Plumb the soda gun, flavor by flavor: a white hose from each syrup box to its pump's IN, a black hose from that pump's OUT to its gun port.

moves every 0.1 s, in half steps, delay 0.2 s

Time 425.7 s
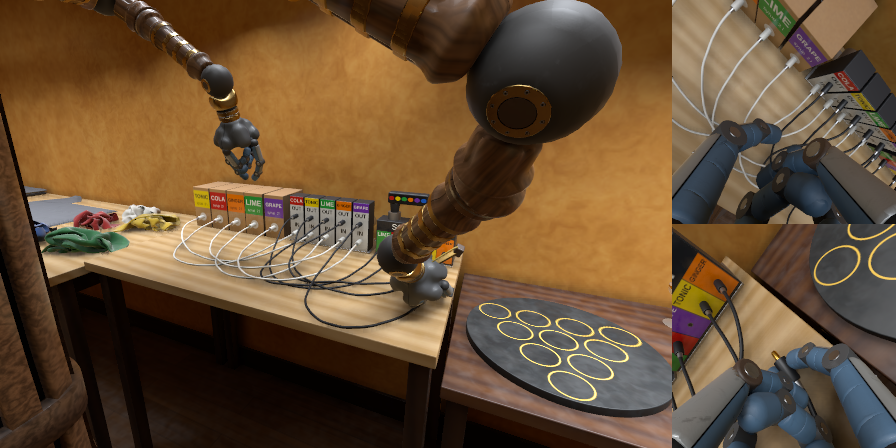C517 R558602449544561566467580449000t500520646i517500677m500474605r487499677e538489325 L429538515515593534538462585000t500477643i517500679m500524601r483500678e336414516

Rt500505496
hold
Lt500493490
Lt500493491
Lt500493491
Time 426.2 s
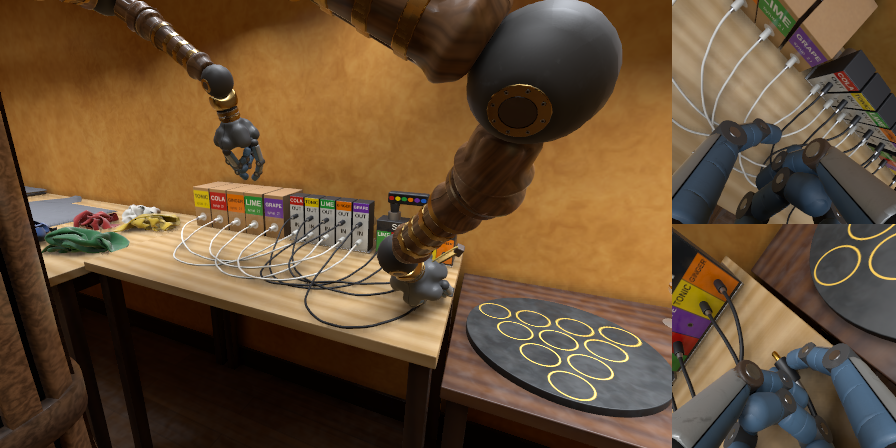C517 R558602449544561566467579449000t500520646i517501677m500475605r487500677e538489325 L429538515515593534538462585000t500476642i517500679m500525600r483500678e336414516

Lt500493491
R496506495
R496494495
R496478495 Lt500493488
R495456504498498503500
R491442518491496506500
R488438537486494507500 Lt500493490
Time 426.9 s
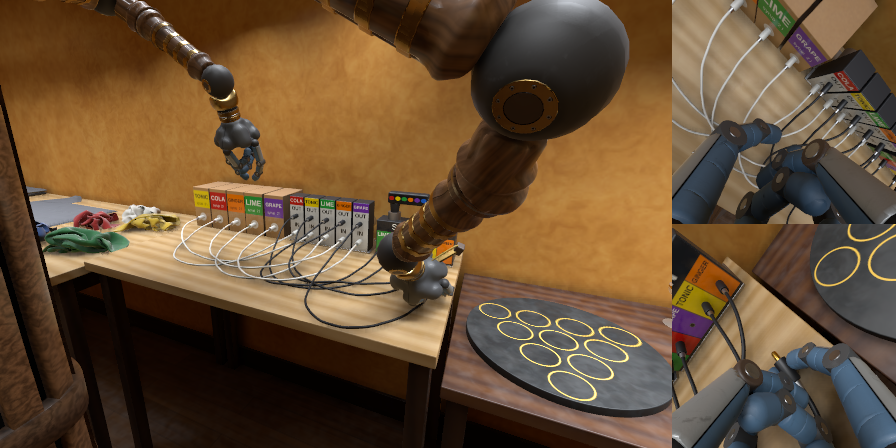C517 R558600448544561566466579449000t500520647i517501677m500475605r487500677e541484325 L430538515515593534538463585000t500476642i517500679m500524601r483500678e336414516

R482442557485492509500 Lt500493491
R472458575488490507500 Lt500493491
R464478588492488504500
R467496593493486503500
R479504594493486503500
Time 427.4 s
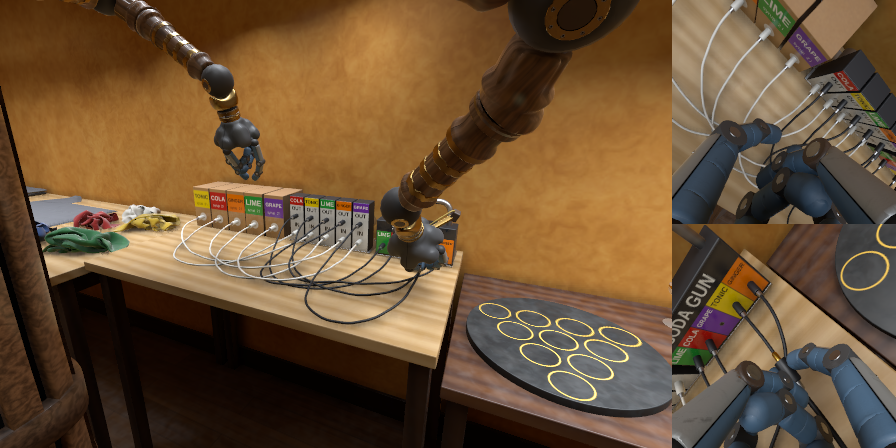C517 R552587462534571562465571439000t500520647i517501677m500475605r487501677e553465348 L429538515515593534538462585000t500476643i517500679m500525600r483500678e336414516

R494518589492486504500e497492610 Lt500493488
R508528582492488504500e490498603
R515524565e488502581
R514516548 Lt500493490
R515512539 Lt500493491
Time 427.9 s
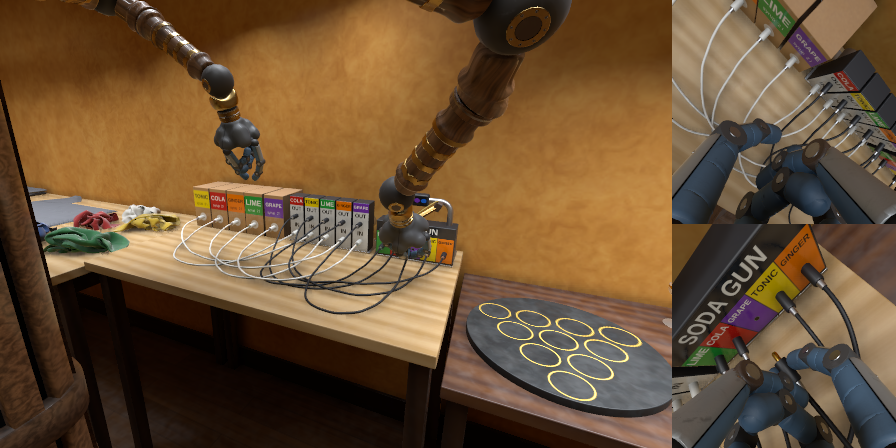C517 R550592487524576561471566430000t500520648i517501677m500475605r487501677e552463375 L429538515515593534538462585000t500476641i517500679m500525601r483500678e336413516

R513510535 Lt500493491
R506504520 Lt500493491
hold
hold
Lt500493488
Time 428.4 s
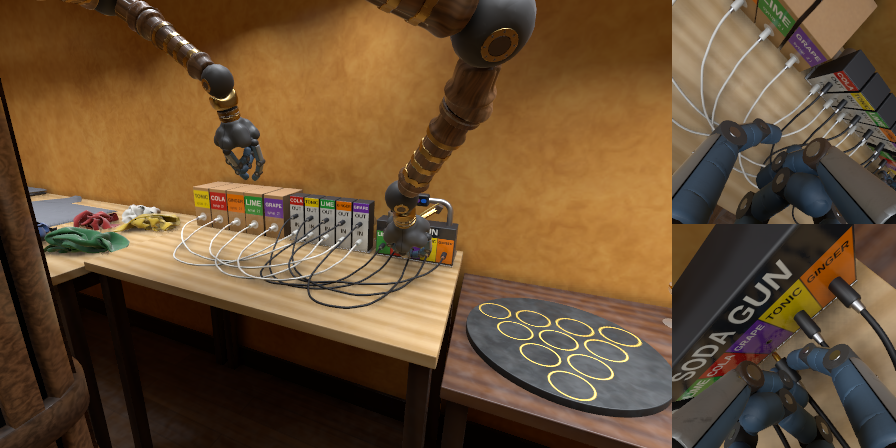C517 R554595496524576561471565430000t500520648i517501677m500475605r487501677e550465382 L429538515515593534538462585000t500477643i517500679m500525601r483500678e336413516

R498498499
hold
R499498504498502499500 Lt500493490
R501498510496508499500e492502526 Lt500493491
R501498513494512501500e491502528 Lt500493491
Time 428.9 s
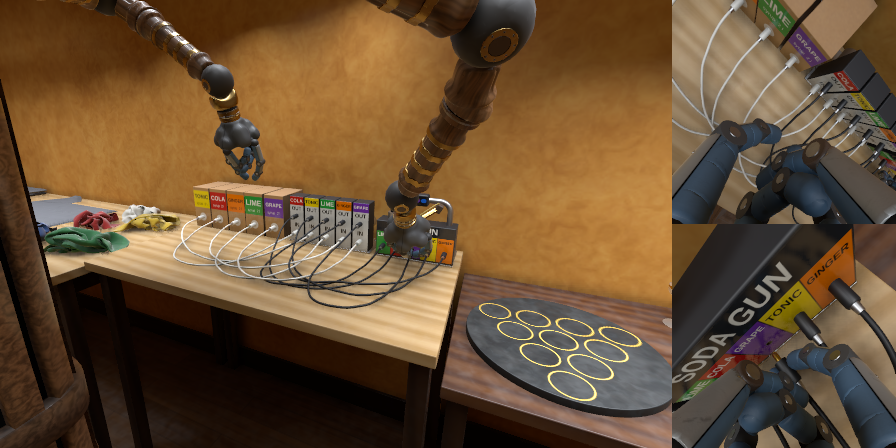C517 R554595496525576560471565430000t500520648i517501677m500475605r487501677e550465383 L429538515515593534538462585000t500476642i517500679m500525600r483500678e336414516

R501498513497510501500e491506525
R502496511498506499500e492508519
R502498508e493512510
R502498508e495510504 Lt500493488
R502496508e495514504
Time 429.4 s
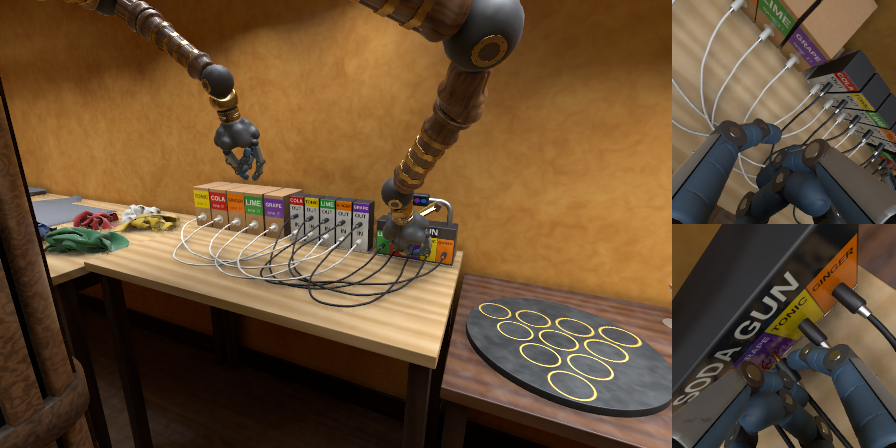C517 R555595499528578556465563431000t500520648i517502677m500475605r487501677e548466386 L429538515515593534538462585000t500477642i517500679m500524601r483500678e336414516

Re495514504
Lt500493490
Lt500493491
Lt500493491
Lt500493491
R499496504
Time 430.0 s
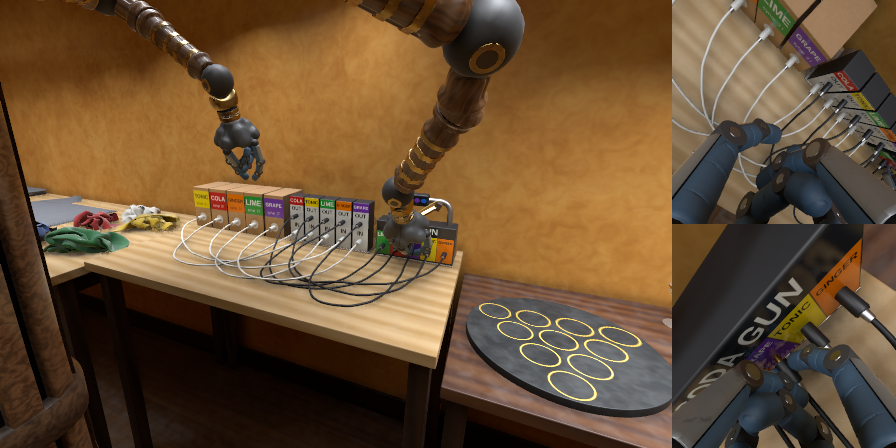C517 R556595500528578556465563431000t500520648i517503677m500475605r487502677e548468385 L429538515515593534538462585000t500476643i517500679m500525600r483500678e336414516

R500494507
R501492510 Lt500493488
R504492512
R504492512
R499494509 Lt500493490
R497494508t500507489 Lt500493491
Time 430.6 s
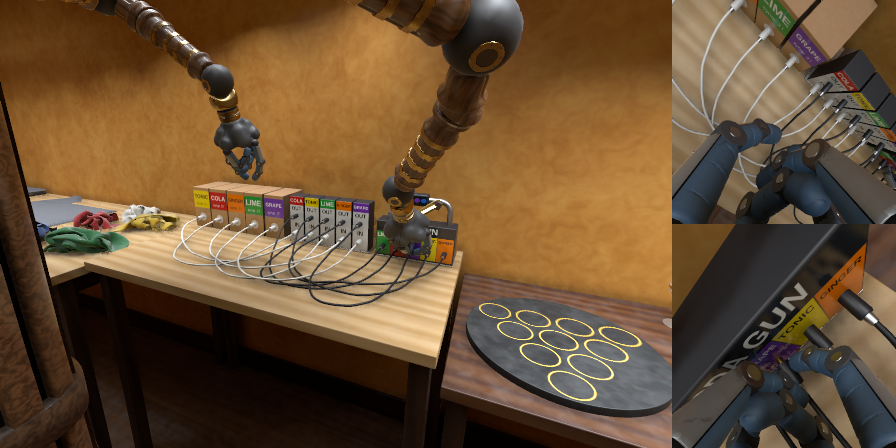C517 R557594501528578556465563430000t500520647i517505677m500475605r487505677e548467387 L429538515515593534538462585000t500476641i517500679m500525601r483500678e336414516

R499492509t500508487 Lt500493491
Rt500510485
Rt500506494i482493489
R499496502t500504499
R498500496t500503500 Lt500493488
